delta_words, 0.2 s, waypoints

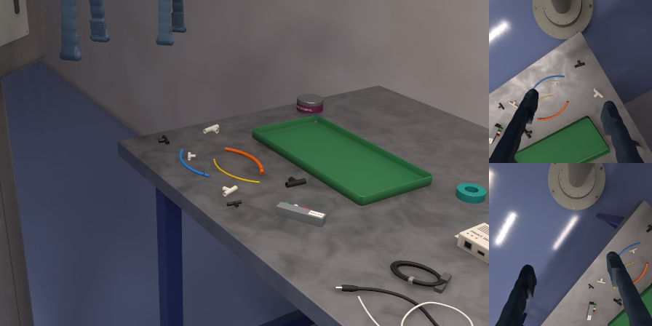R -255 297 1095, 0 100 0, 20 0 98, 103. L -138 338 1348, 0 100 0, 15 0 99, 92. Camera 1446, 1 42 91, 100 -3 0

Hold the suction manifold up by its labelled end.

R right 20 down 4 away 2 tipaway 2 cw 14 close 40 L right 3 down 12 near 7 ccw 9 close 40
